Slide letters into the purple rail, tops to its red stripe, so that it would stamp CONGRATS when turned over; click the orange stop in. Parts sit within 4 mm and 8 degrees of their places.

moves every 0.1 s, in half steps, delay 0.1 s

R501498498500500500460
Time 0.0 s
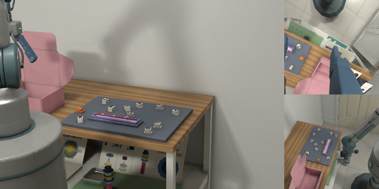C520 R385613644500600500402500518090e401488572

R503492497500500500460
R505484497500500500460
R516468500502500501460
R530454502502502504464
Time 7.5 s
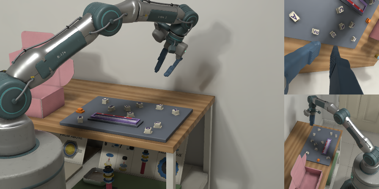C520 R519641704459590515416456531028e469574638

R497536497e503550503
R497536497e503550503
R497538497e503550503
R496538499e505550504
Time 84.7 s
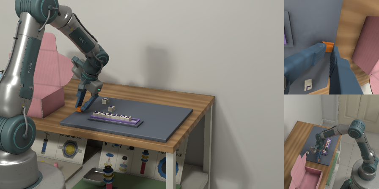C520 R437673699465591523423458549015e419557619

R512448492496510499500
R530466481494522498500
R557486465491538495500
R586496448490558494500
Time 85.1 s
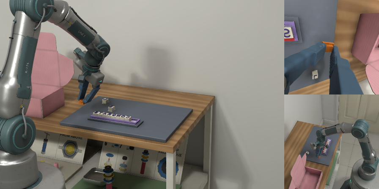C520 R444665695471592525432462562015e418554613

R606498436490572494500
R617498430491580492500
R621500428494582492500
R621498428498582493500
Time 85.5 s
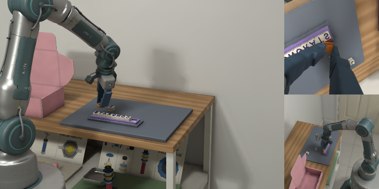C520 R468665681490595530475468591015e419552605

R617500430502582494500
R612502433507578495500
R594506444508564497500
R568512459505546497500
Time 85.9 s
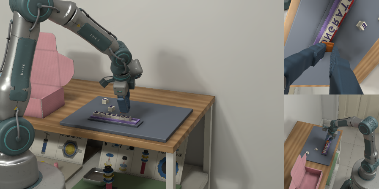C520 R491666668509593535525464590015e422552600

R538514475504528495500
R515510489503514497500
R504504495
hold
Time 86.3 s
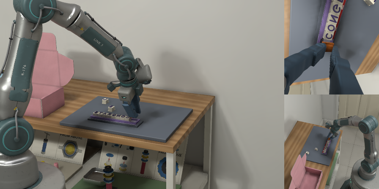C520 R497669664515592535537462585015e423553600

R497498497498500499500
hold
hold
R497504497502500504500
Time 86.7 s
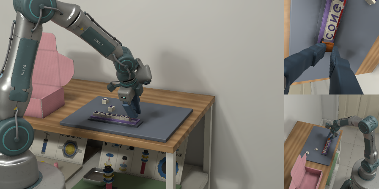C520 R497669664515592535537462585015e423553600

R497510497505500510500
R497512497505500510500
R496510499502500507500
R496508499
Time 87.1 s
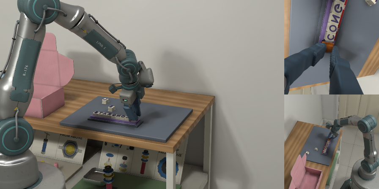C520 R496671664509592537539462584015e426554601

R498506499
R500502500
R503498500501500498500
R502500501501500496500
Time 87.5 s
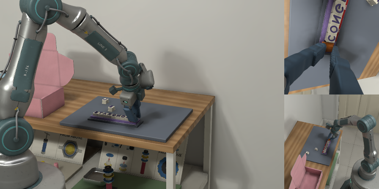C520 R497673664509592537539462584015e427554602

R498500499504500493500
R494500498505500488500
R495500496505500488500
R496500499504500493500
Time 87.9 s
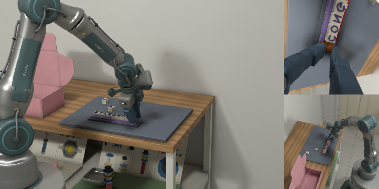C520 R497673664516590540536457583015e425553601

R497502497501500496500
hold
hold
R497502497
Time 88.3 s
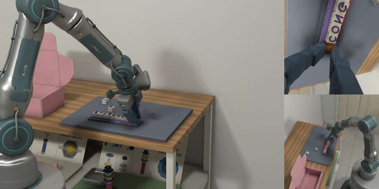C520 R497674664518590540535456583015e425553601

R496506499
R497510497500500500500
R497512497
R497514497
